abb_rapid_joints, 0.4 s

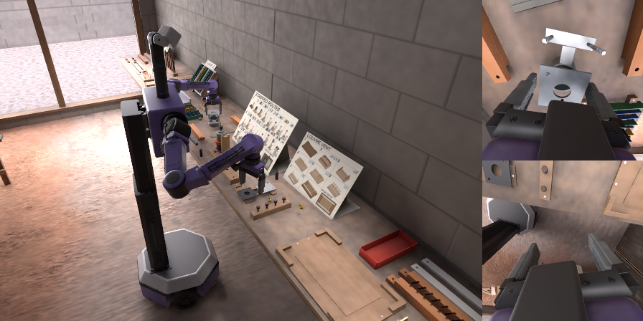R joints 140 116 57 120 22 144 102, 329 -500 263, 0 1 -100, 49 -87 -1, 94. L joints 52 73 117 53 -66 -91 -94, 455 665 105, 0 0 -100, -99 16 0, 94. Torso joints 814. Base. Camera -87 -1625 1131, 27 81 -52, 95 -32 -1
T_ROB_R: MoveAbsJ [139.9,116.3,56.6,120.0,22.0,144.3,101.9], vmax, fine, tool0;
T_ROB_R: g_MoveTo 93.7;
T_ROB_L: MoveAbsJ [52.3,73.3,117.0,53.5,-65.5,-91.0,-94.0], vmax, fine, tool0;
T_ROB_L: g_MoveTo 93.7;
Set_torso [813.8];
Set_base [0.0,0.0,0.0];

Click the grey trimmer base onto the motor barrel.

T_ROB_L: MoveAbsJ [52.3,73.2,117.0,53.4,-65.6,-90.9,-94.0], vmax, fine, tool0;
T_ROB_L: g_MoveTo 53.7;
